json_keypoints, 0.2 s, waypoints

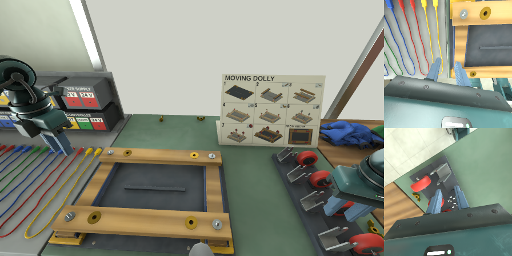R 309 -324 105, 1 1 -100, 24 97 1, 31. L 418 380 166, 0 0 -100, -25 -97 0, 34. Base. Camera 116 4 475, 80 4 -60, 5 -100 0
{"right": {"points": [308.2, -325.7, 225.0, 303.0, -349.1, 104.6, 315.5, -299.3, 105.3]}, "left": {"points": [417.9, 380.1, 285.6, 411.5, 354.3, 165.4, 425.3, 406.7, 165.7]}, "base": [0.0, 0.0, 0.000]}

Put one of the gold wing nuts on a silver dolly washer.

{"right": {"points": [313.5, -390.3, 208.0, 305.9, -414.5, 87.9, 321.4, -365.5, 88.0]}, "left": {"points": [418.1, 380.3, 285.1, 411.6, 354.7, 165.0, 425.4, 407.0, 165.2]}, "base": [0.2, 0.0, 0.000]}
